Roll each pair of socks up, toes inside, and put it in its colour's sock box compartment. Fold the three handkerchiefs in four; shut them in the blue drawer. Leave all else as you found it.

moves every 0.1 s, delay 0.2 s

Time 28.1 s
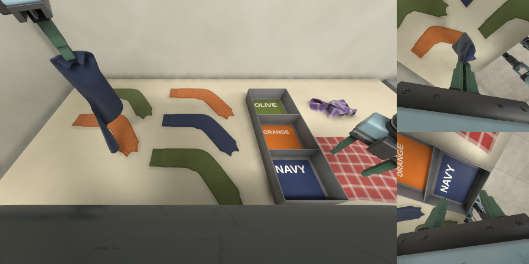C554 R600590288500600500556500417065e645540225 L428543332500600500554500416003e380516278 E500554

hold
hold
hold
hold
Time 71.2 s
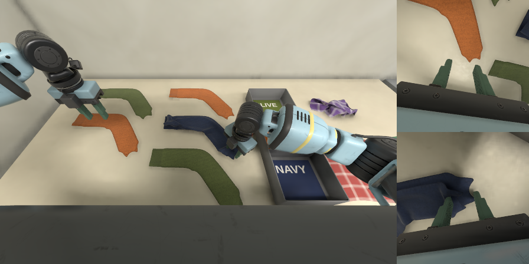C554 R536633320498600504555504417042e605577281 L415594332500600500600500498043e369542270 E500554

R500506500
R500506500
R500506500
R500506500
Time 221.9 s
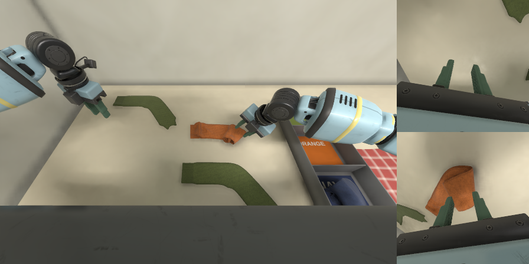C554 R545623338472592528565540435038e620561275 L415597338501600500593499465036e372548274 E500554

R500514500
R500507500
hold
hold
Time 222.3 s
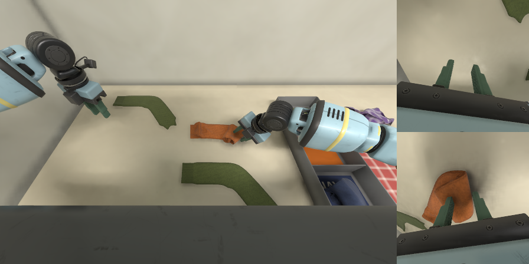C554 R545632339472591531561542433038e619566274 L415597338501600500593499465036e372548274 E500554

hold
R500501500
R500502500
R499502500
R499502501
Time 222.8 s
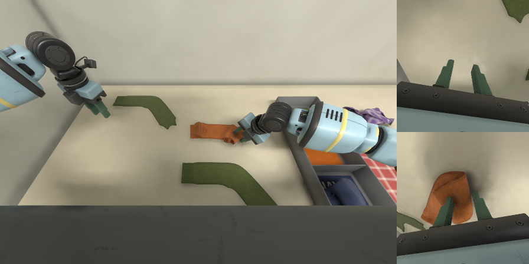C554 R545632339472591531561542433038e619566274 L415597338501600500593499465036e372549274 E500554

R500502501
R500502501500500500493
R499501501
R498501501500500500488
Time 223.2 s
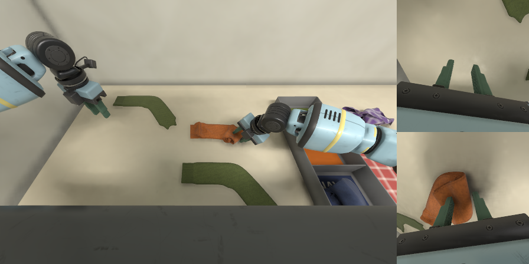C554 R545633339472591531561542433034e619566275 L415597338501600500593499465036e372549274 E500554

R498501502
R498501502500500500490
R497501502
R498501502500500500494
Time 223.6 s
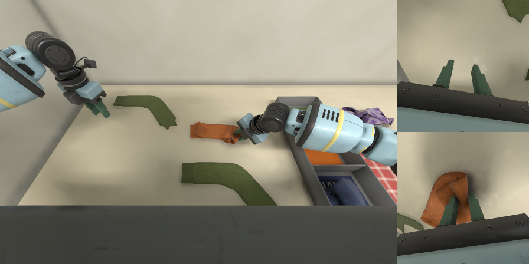C554 R544633340472591531561542433016e618567275 L415597338501600500593499465036e372549274 E500554

R498501502500500500494
R499501502
hold
R500501501
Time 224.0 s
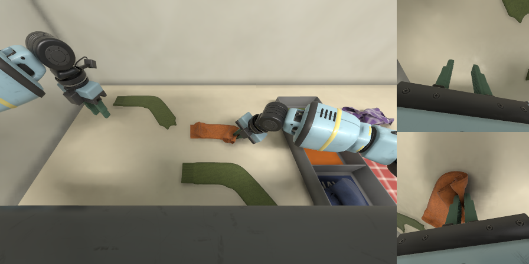C554 R543633341472591531561542433008e617567276 L415597338501600500593499465036e372549274 E500554

R500502501
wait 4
R500498501498499498500
R499495502495497495500
R498491503493495493500
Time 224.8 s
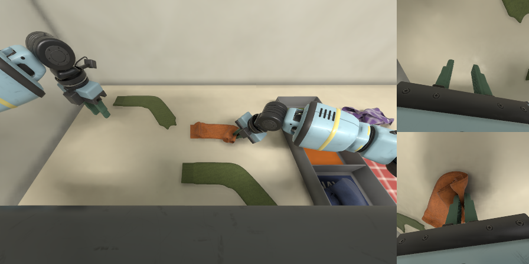C554 R543633341472591531561542433008e616567277 L415597338501600500593499465036e372549274 E500554

R497488503491493491500
R496487503491492490500
R495488503492491490500
R494489503494490490500
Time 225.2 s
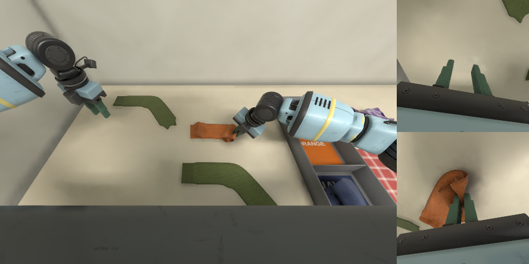C554 R542630342479596520569529434008e612564282 L415597338501600500593499465036e372548274 E500554

R493490503495488490500
R491491503496488491500
R489492502496488491500
R488493502496487491500
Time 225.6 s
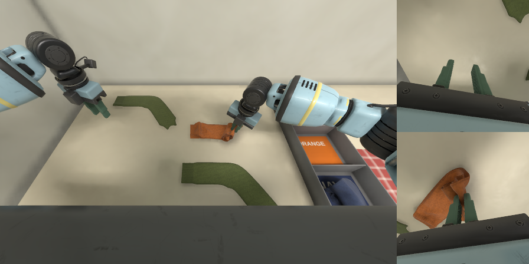C554 R540625343491599509581512443008e603560289 L415597338501600500593499465036e372548274 E500554

R487494502497487491500
R489495501497490493500
R492497501498493495500
R496499501
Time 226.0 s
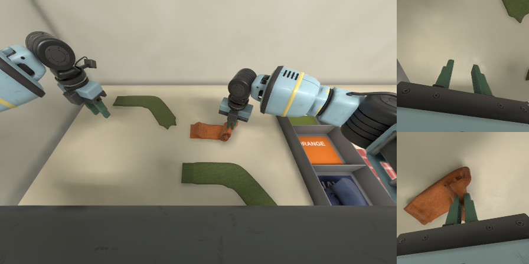C554 R534621344505600502592496461008e590556296 L415597338501600500593499465036e372548274 E500554

R498500500500499499500
hold
hold
hold
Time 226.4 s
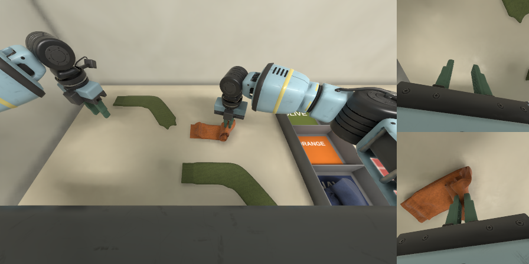C554 R532621345508600501593493465008e588556297 L415597338501600500593499465036e372548274 E500554

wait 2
R498500501500497498500
R495500501500494496500e489495504
R492501502500491493500e481494506
R490502503500489491500
R489503503500488490500
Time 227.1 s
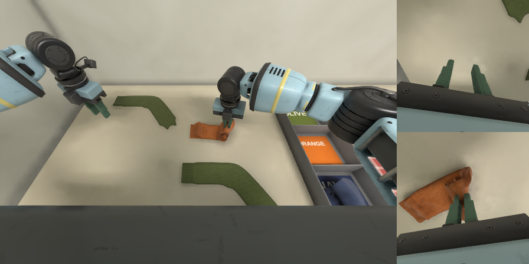C554 R531621345512599501595489470008e583555298 L415597338501600500594499465036e372548274 E500554

R489503503500488490500
R490503502500488490500
R490504502500488490500
R490505502501490491500
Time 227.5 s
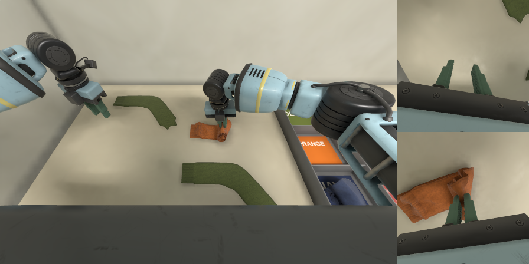C554 R527622346524597504596476485008e575554300 L415597338501600500593499465036e372549274 E500554

R490507501501491493500
R490509501501492494500
R490510500501493494500
R492509500501494495500
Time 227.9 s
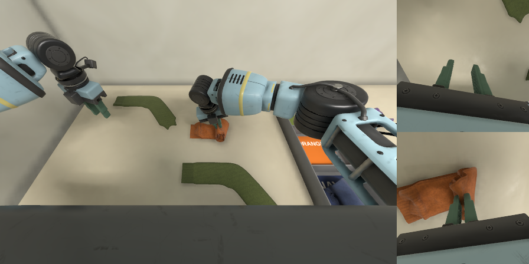C554 R523624347536593509593464499008e565555301 L415597338501600500593499465036e372549274 E500554

R495507500501496496500
R497504501501498498500
hold
hold
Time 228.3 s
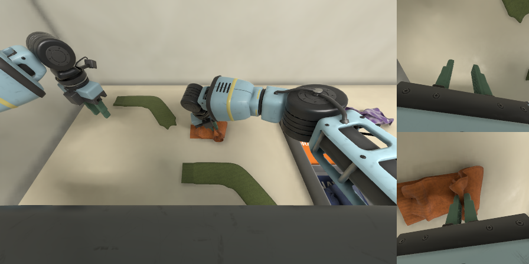C554 R519628348543589513590456506008e558557301 L415597338501600500593499465036e372549274 E500554

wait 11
R499499500500500500505
R497499499500500500518
R495498499
R496499500
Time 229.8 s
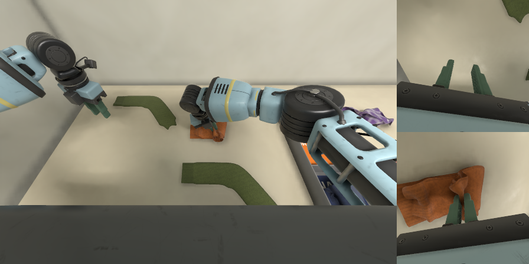C554 R519628348542590514590456507008e558557301 L415597338501600500593499465036e372549274 E500554

R498499500
hold
hold
hold
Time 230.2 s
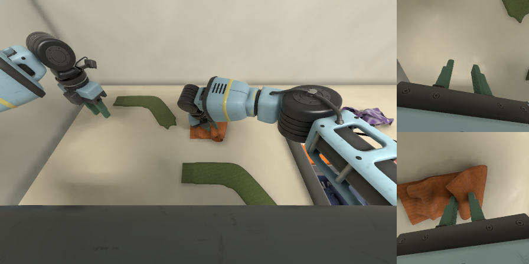C554 R517628347542590514590456507026e557557301 L415597338501600500593499465036e372549274 E500554

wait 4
R495497500499500502504
R491493501499500504509
R492489501498500508500
R497485500497500512504e521489503
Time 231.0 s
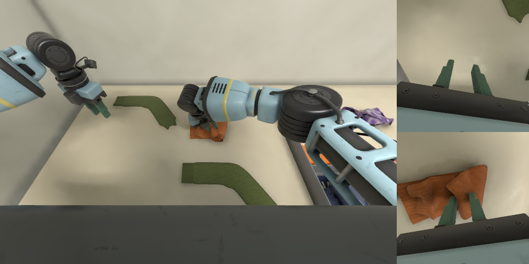C554 R516627347541590513591458507034e556556301 L415597338501600500593499465036e372549274 E500554

R502482500497500515500
R505482501496501515503
R506485501496501515500
R506488501497502515500
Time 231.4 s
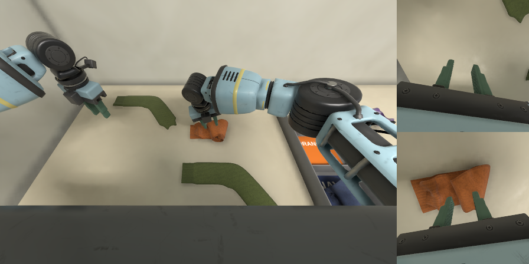C554 R515621347526596510596473508039e564553301 L415597338501600500593499465036e372549274 E500554

R508493501498504514500
R509496501498507513500
R510498501499508513500
R512499501499508513500
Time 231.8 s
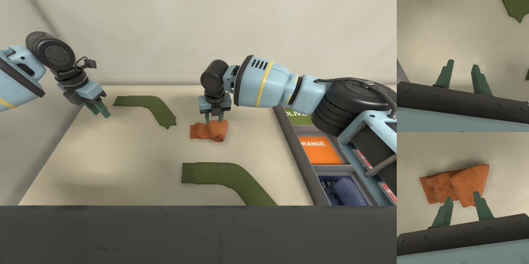C554 R518616348505600506600494506042e577553300 L415597338501600500593499465036e372549274 E500554

R514499502499509513500
R515499501499509512500
R516498501499508512500
R517499501499508513500e528505487
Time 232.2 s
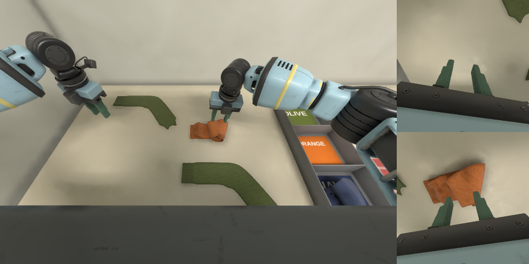C554 R524615348484599505598516491042e592557295 L415597338501600500593499465036e372549274 E500554

R515499502499507511500
R511499501500505507500
R505499500500502504500
R501500500
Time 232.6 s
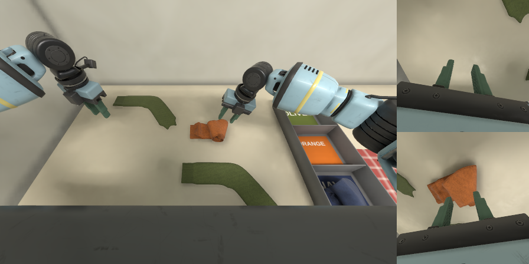C554 R530614349469595507593532481042e602559290 L415597338501600500593499465036e372548274 E500554

R500500500500500500500
hold
R500501500
R499505500500501501500
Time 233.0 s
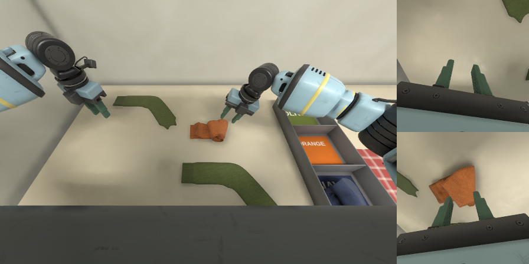C554 R531614349467594507592534480042e603559289 L415597338501600500593499465036e372548274 E500554

R498509499500502502500
R497514499501503503500
R497518499501504504500
R498520500501505504500
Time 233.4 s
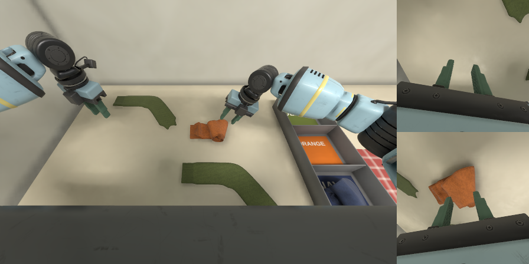C554 R531617348465593508591536478042e603562288 L415597338501600500593499465036e372548274 E500554

R498520500501505504500
R499520500
R500520500501502501500
R500516500
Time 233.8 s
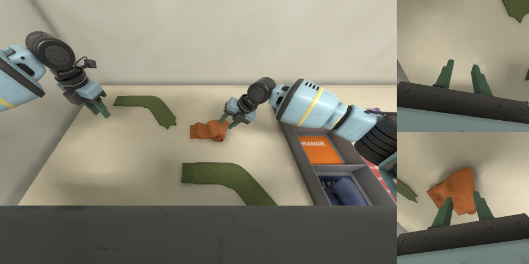C554 R529625348460591512587541473042e604567286 L415597338501600500593499465036e372548274 E500554

R500511500
R500506500
hold
hold
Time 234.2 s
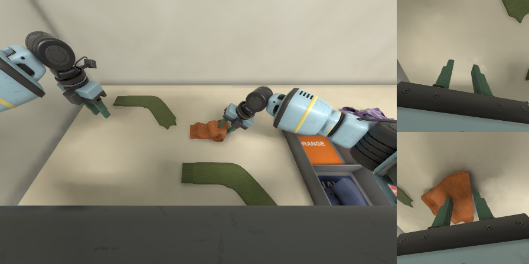C554 R530631348460591513586542472042e604569285 L415597338501600500593499465036e372548274 E500554

hold
R499501500
hold
R499502500
hold
R499502500
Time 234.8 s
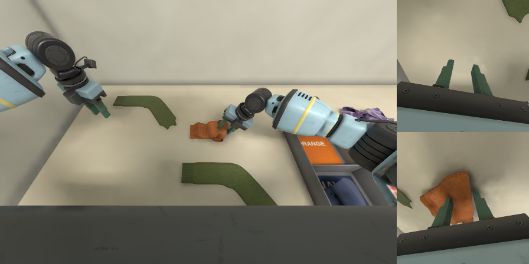C554 R529632348460591513586542472042e603570285 L415597338501600500593499465036e372548274 E500554

R499502500
R499502501500500500491
R498502501
R497502501500500500484
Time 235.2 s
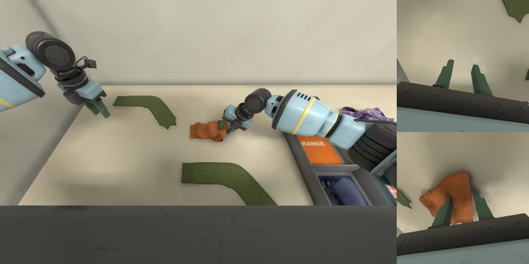C554 R529633349460591513587542472040e603570286 L415597338501600500593499465036e372549274 E500554

R497501501
R498501500500500500490
R498502500
R498503501499500500492
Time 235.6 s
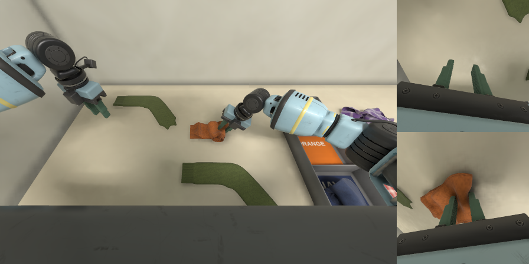C554 R528632349460591514586542473016e602570286 L415597338501600500593499465036e372549274 E500554

R498502501499500500492
R499502500500500499495
R499503500500500499495
R499503500500500499495
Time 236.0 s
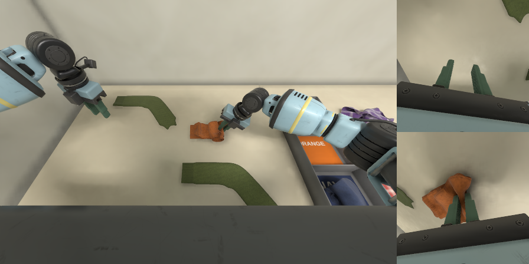C554 R527632350459590513586543472009e601570287 L415597338501600500593499465036e372549274 E500554

R500502500499500500495
hold
hold
hold
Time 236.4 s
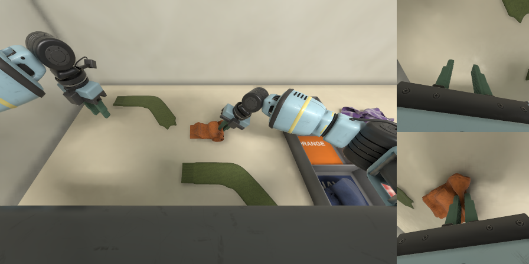C554 R527632350460591513586542472009e601570287 L415597338501600500593499465036e372549274 E500554

hold
R499499500500499497500
R498495501500498494500
R496491502499496490500
R495488502499496488500
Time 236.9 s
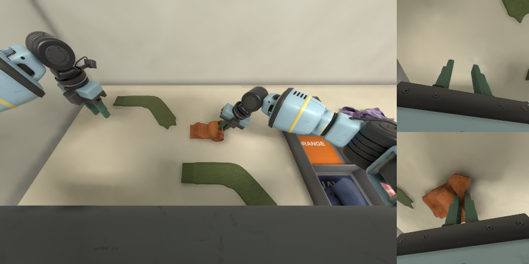C554 R527631350462592513587540473009e601570287 L415597338501600500593499465036e372549274 E500554

R494486502499496487500
R494487501499495487500
R493488499499494489500
R491489498500494490500
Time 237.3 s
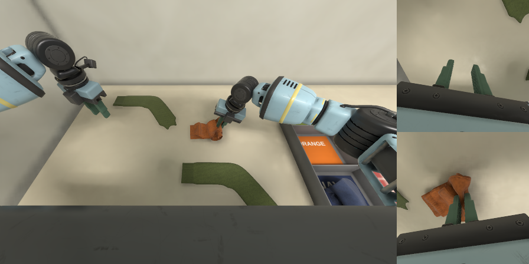C554 R524626350480598509595522479008e592563294 L415597338501600500593499465036e372548274 E500554

R490490498501494490500
R488491497501493490500
R486491496501493491500
R486492496501494491500
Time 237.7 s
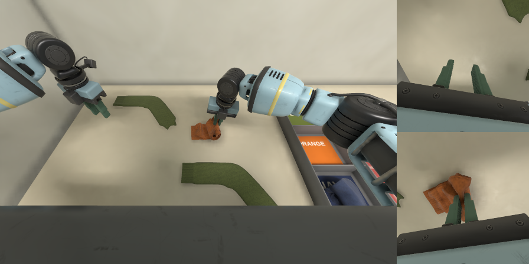C554 R520622350492599508599509486008e586560296 L415597338501600500593499465036e372548274 E500554

R488494496501495492500
R491497496500496494500
hold
hold
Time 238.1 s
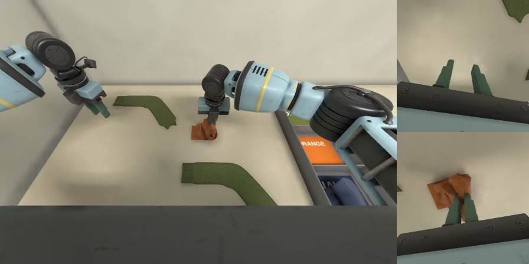C554 R515619348503600509600497494008e577557299 L415597338501600500593499465036e372548274 E500554

R500500500
hold
hold
hold
hold
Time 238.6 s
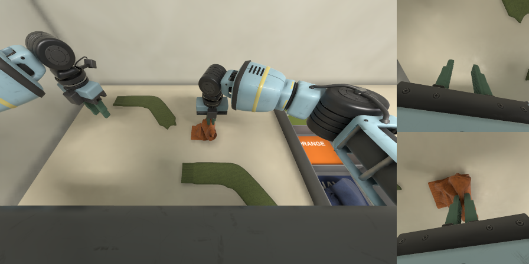C554 R514619348504600508600496495008e575556300 L415597338501600500593499465036e372548274 E500554

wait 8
R497500500501498498500
R494500500501497496500
R490501500502496493500e480494503
R487502500502495491500e475493503
R486502500502495490500
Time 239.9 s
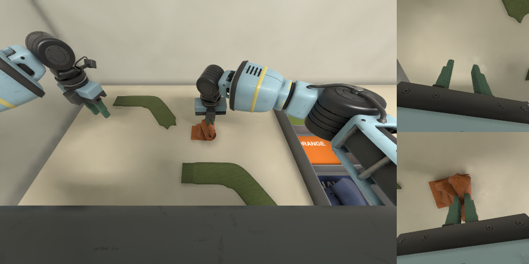C554 R512619348508599510600492498008e571555300 L415597338501600500593499465036e372548274 E500554

R487504500502495490500
R488503500503494491500
R489504499503495491500
R489506499503496492500
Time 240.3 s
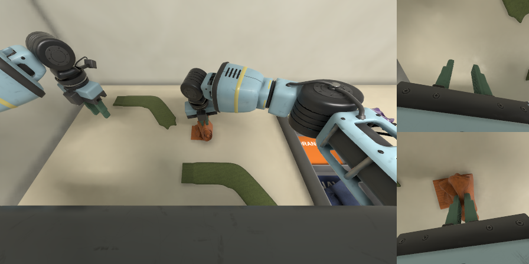C554 R507620348521597514597478505008e559554301 L415597338501600500593499465036e372548274 E500554

R489507499502496493500
R490509499502496493500
R491510500503496493500
R493510500502497495500
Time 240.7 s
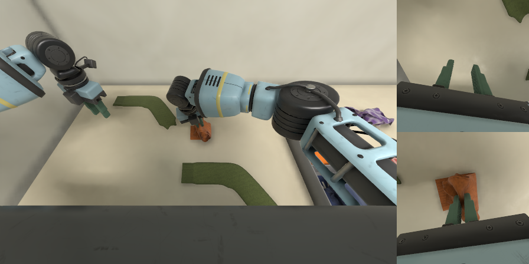C554 R502622348531593519594467510008e549555300 L415597338501600500593499465036e372548274 E500554

R495507500502498497500
R497504500501499498500
hold
R500500500
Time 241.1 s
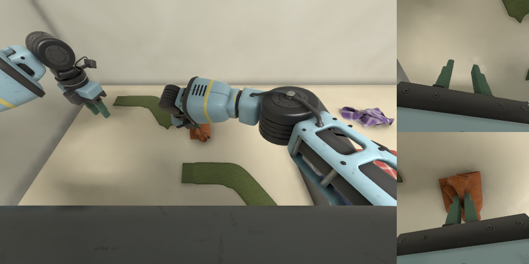C554 R500626348537590522591460512008e545557299 L415597338501600500593499465036e372548274 E500554

hold
hold
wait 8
R499499500500500500510
R497499499500500500518
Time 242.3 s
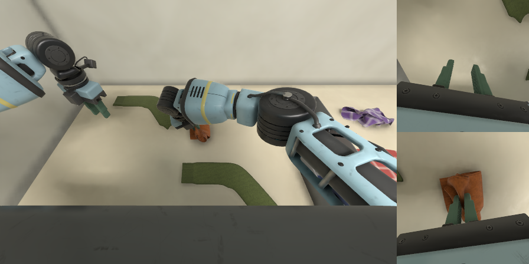C554 R499626348537590523591460512008e544557299 L415597338501600500593499465036e372549274 E500554

R496499499
R496499499
R497499500499500500500
hold
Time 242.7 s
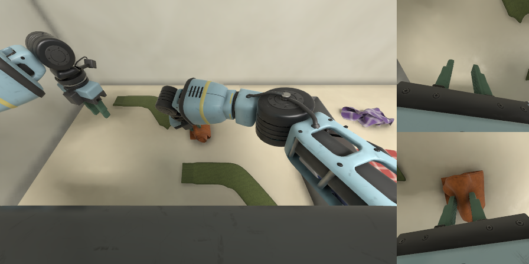C554 R498626347537590523591460512026e543557299 L415597338501600500593499465036e372548274 E500554

R500500500
hold
hold
R498497500500501503504
R495493499499501507521
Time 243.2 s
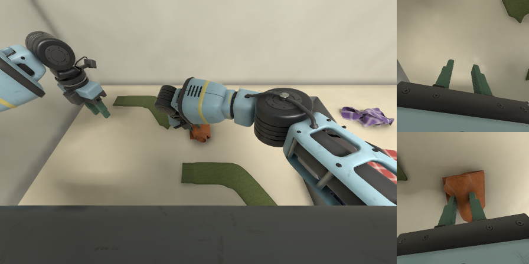C554 R498625347537590522591460512026e542557298 L415597338501600500593499465036e372549274 E500554

R496488499498501511500
R499484500497502513524
R504482501496504514500e530491506
R508482502495504514534e532492505
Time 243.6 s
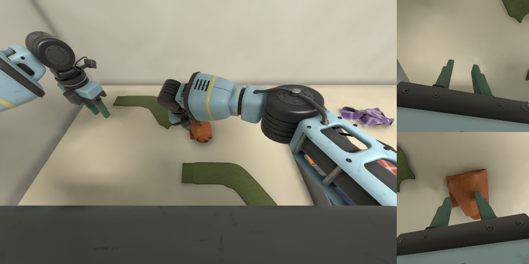C554 R496621347524595519596473511061e550555300 L415597338501600500593499465036e372548274 E500554

R511483502494504514500e533495503
R512485501494503512528
R510489501495502509500
R508493500496502506500
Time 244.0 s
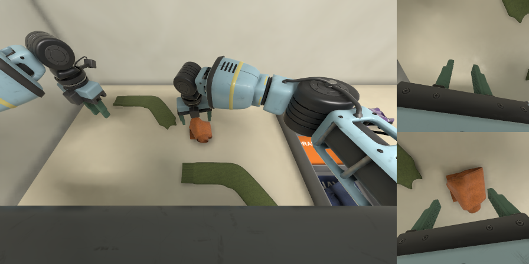C554 R500613347506599511600494507109e563553301 L415596338501600500593499465036e372548274 E500554

R504496500
R501499500499500501500
hold
hold
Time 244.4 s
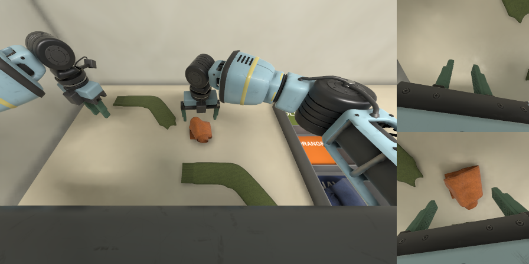C554 R502611347500600507600500505110e567553301 L415597338501600500593499465036e372548274 E500554

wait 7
R500501500
R501505500
R502511500
R504519501499500500500
